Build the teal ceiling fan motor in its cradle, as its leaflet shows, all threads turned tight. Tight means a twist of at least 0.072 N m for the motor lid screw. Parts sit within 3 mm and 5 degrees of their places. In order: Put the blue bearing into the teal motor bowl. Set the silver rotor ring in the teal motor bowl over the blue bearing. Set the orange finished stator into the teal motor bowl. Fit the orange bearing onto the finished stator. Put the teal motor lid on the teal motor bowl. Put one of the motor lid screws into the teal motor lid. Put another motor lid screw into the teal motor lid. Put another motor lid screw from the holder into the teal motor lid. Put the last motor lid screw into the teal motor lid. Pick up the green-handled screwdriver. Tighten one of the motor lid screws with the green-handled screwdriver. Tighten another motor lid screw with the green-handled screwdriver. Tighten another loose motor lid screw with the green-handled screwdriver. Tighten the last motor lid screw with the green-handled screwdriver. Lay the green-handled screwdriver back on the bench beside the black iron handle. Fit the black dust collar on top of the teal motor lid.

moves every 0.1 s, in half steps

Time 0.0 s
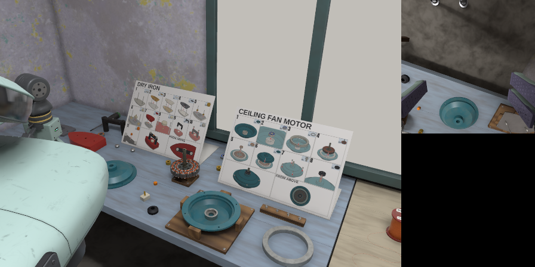C528 R387644466500600500402500517120e343608391

hold
B502502499
B509506498
B518511495
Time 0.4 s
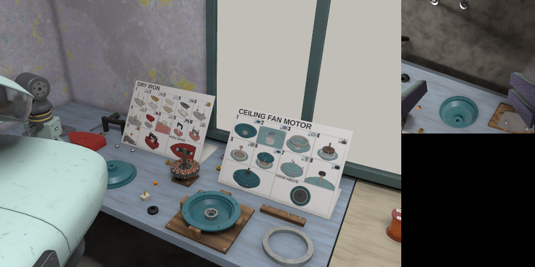C528 R387644468500600500402500518120e342608392

B528517493
B537523490
B545528488
B550532487
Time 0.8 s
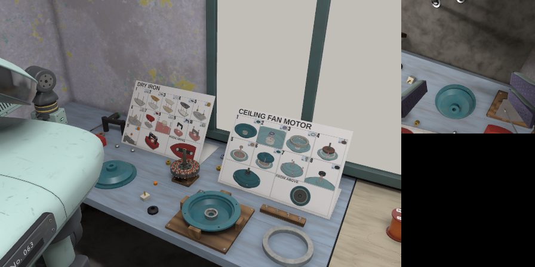C528 R385644486500600500402500521120e338608409

B555535486
B558536485
B560537484
B561538484
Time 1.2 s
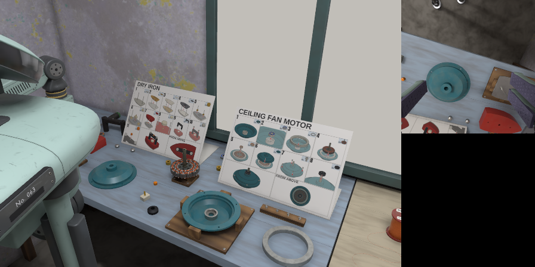C528 R382644513500600500403500525120e333608438

B559536485
B557535485
B552532486
B546529487
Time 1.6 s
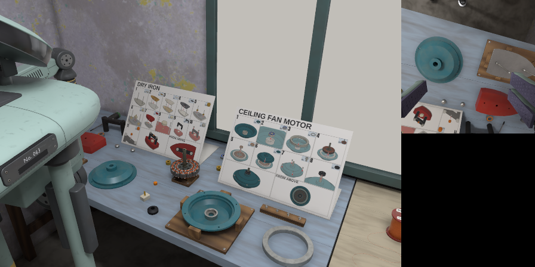C528 R381645540500600500404500529120e328608468

B539525490
B531520492
B523514494
B514508496
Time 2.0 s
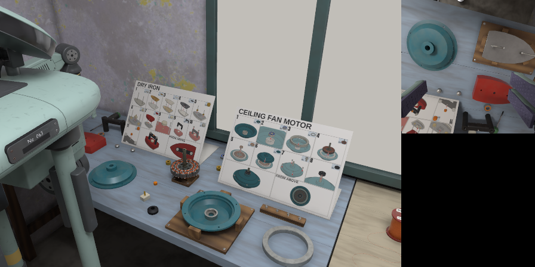C528 R380645554500600500405500531120e326608485

hold
hold
hold
hold
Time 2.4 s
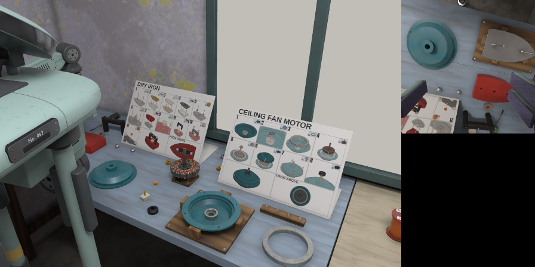C528 R381644554500600500405500531120e326608486

hold
R519498499500494500500
R542496498500488500500
R569494497500480500500
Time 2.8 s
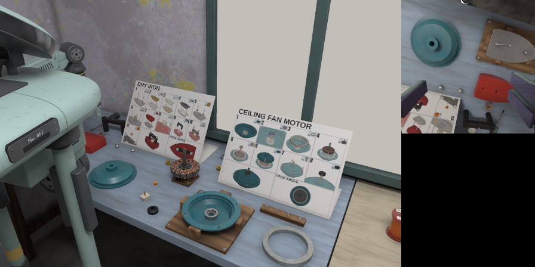C528 R386644554500600500403500526120e327607488

R587494498500474500500
R600490495500470500500
R609490493500468500500e551458544
R614492492500468500500e554472553
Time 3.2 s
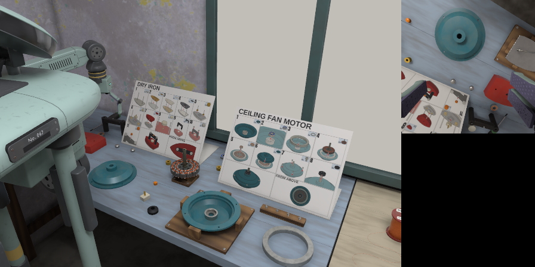C528 R407642553499600500400499504120e336599497

R610494491500468498460e554492561
R612496491500470498460e559506569
R612496491500470498460e566504566
R612500490500470498460e571496560
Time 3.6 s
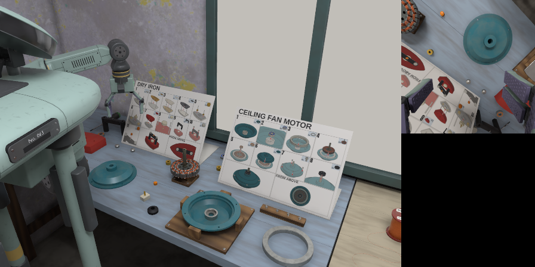C528 R430641551500600500402500482103e349598510

R611500487500470498460e575504561
R609500485500472500460e579502555
R611502487500472500461e587496549
R612500490500470498500e591502548
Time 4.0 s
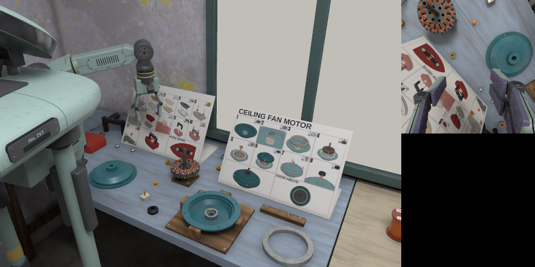C528 R452642548499600500407499463066e366598521

R613498494500468498500e594504543
R611496502500464498500
R612492508502462499500e605498527
R611486516502458499500e609508524
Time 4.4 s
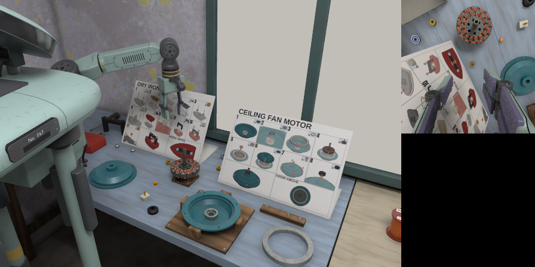C528 R475640548499600500420500440050e386597528

R608484522500456498500e610502514
R604480531500454498500e613492502
R603476535500452498500
R601480540502450499500
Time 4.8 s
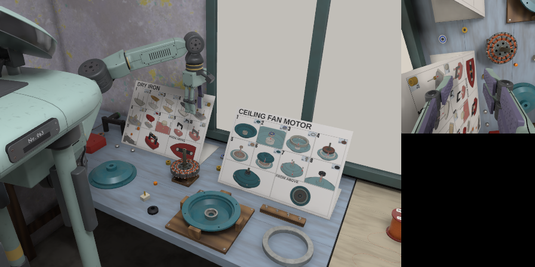C528 R497636554500600499444499417050e410597529

R603488543502450499500
R597510541502452499500
R591536538502454499500
R571570529502464500500
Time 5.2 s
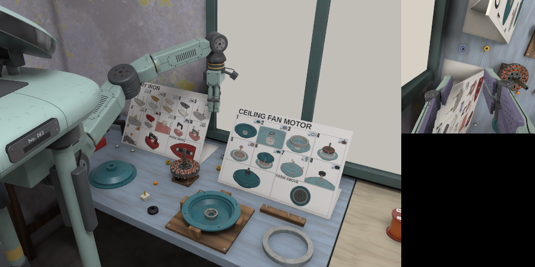C528 R516640561500600499474499404050e435601525

R551592519502478500500
R530608512502488499500
R517610504502494499500
R510612501
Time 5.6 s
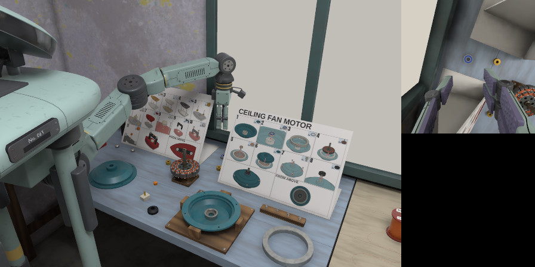C528 R523661563499600500482500402050e441611526

R509610498500498498500
R506600500
R502588500
R502564500
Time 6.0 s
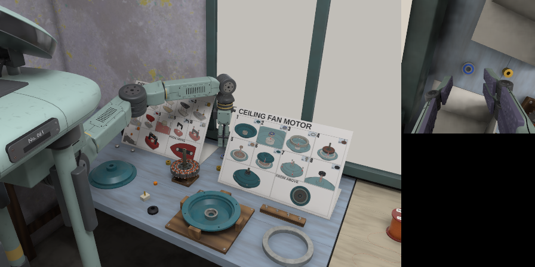C528 R524681563500600500483500401050e440620529

R500542500
R500520500
hold
hold
hold
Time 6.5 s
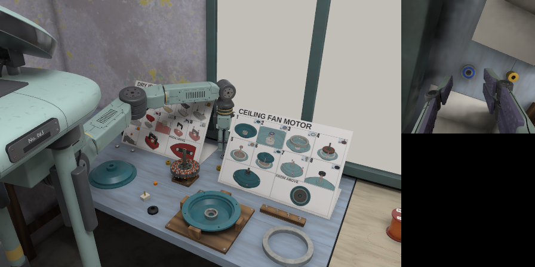C528 R524685563500600500483500402050e439623530

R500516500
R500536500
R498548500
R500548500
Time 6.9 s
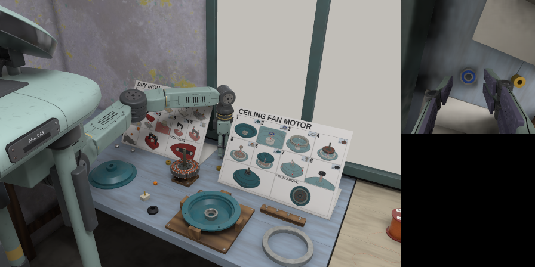C528 R524692563500600500483500401050e439625531

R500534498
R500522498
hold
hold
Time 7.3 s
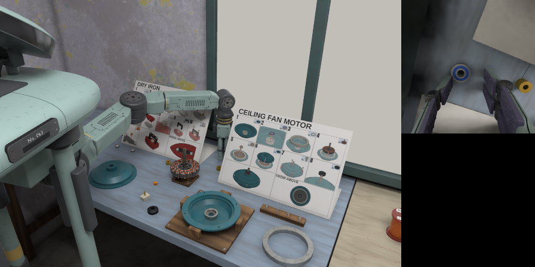C528 R524695563501600501483501401050e439627531

R500490500
R502470500500498500500
R512442503500490500500
R520430503500480500500
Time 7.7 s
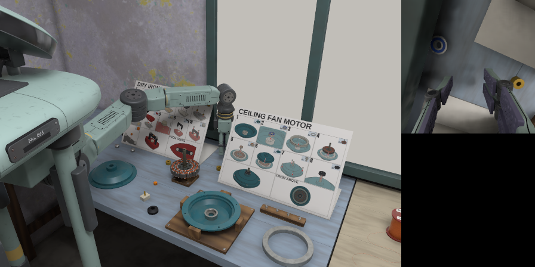C528 R525687563501600501487501401050e440625530

R522454504498464501500
R517488504498454501500
R506516508500462502500
R499522512500474500500
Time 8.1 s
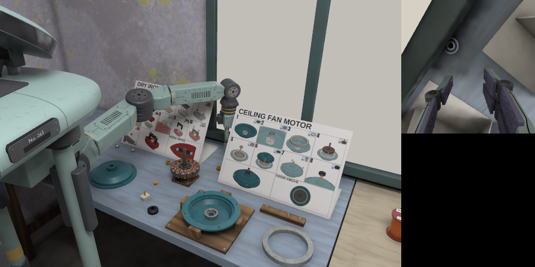C528 R528685564499600500514500401050e445623527

R498516510
hold
hold
hold
hold
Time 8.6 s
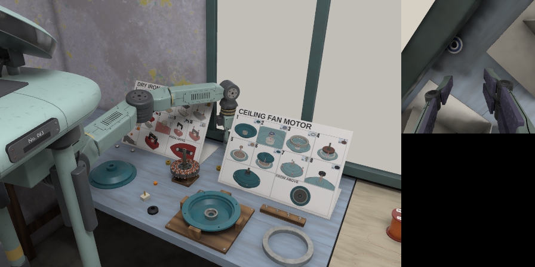C528 R528686565500600500517500401050e445625528

R502502500500512500490
R504504501500528500500
R508506500500546500500
R510506501502560499500
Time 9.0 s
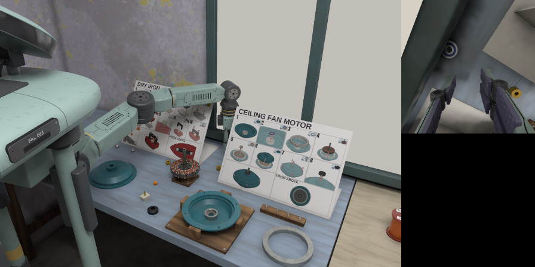C528 R529687565500600500494500400040e446625527

R512508503502570499500
R514508503502576500500
R514510503502578500500
R514508502502578500500
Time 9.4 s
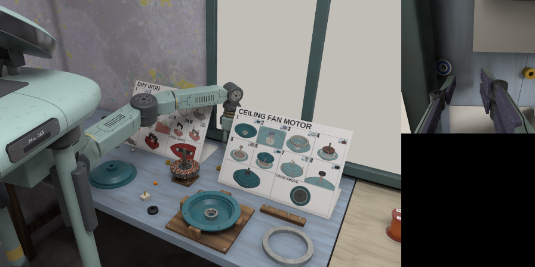C528 R531689566501600501444501417040e449627526

R512508503502578499500
R514508502502580500500
R514510503504578501500
R514508502504580501500
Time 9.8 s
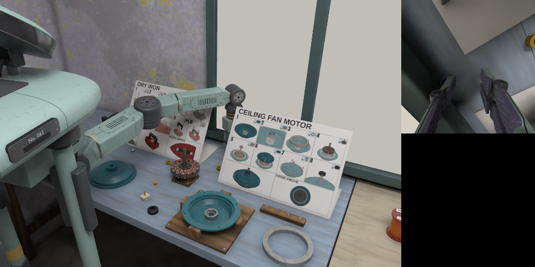C528 R534691566501600502409502459040e453629524

R514508503504578501500
R514508502502578500500
R512508501502570500500
R510506502502560500500
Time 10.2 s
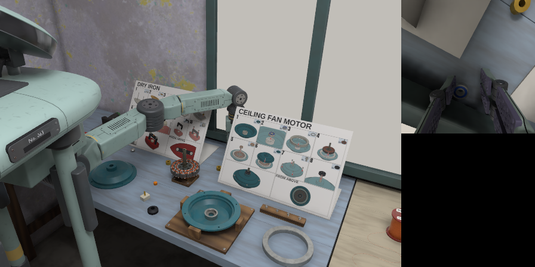C528 R537692567502600503401502510040e455631522

R508504502502546500500
R506502501502530500500
R502502500502514500500
hold
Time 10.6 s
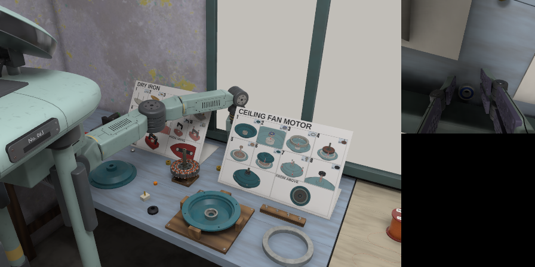C528 R537693567502600504404501529040e457632521

hold
R500500500500500500500
hold
R501500502
R502506507504500499500
R506512510508500500500
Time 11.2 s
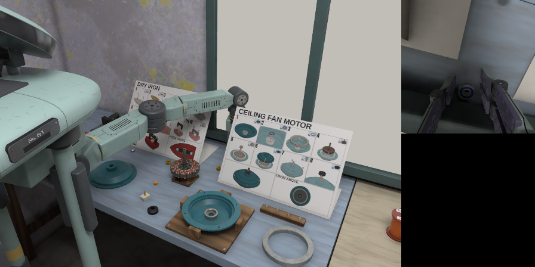C528 R538693567503600505404501529040e457632521

R507514512511500499500
R509514513509500498500
R505510512
R504508509502500500500
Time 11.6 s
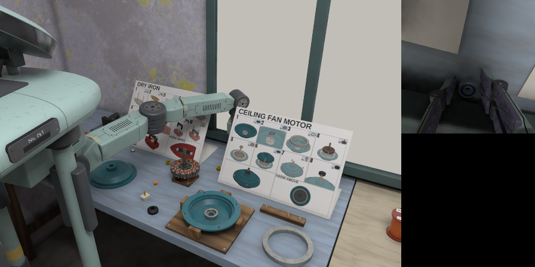C528 R539696570503599510404500529040e458633521

hold
hold
hold
R498500500500500500488
